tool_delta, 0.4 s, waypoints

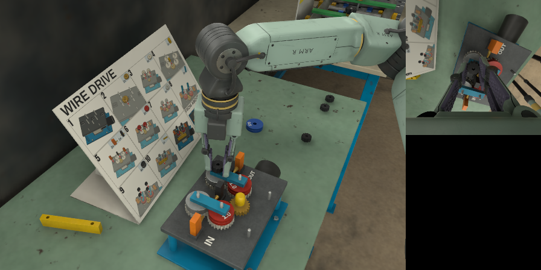R 28 504 509, 0 100 0, 99 0 -15, 23. Base. Camera 1467, 0 65 76, 100 0 0

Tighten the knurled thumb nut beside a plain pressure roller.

R500500501500500597510 B500500500
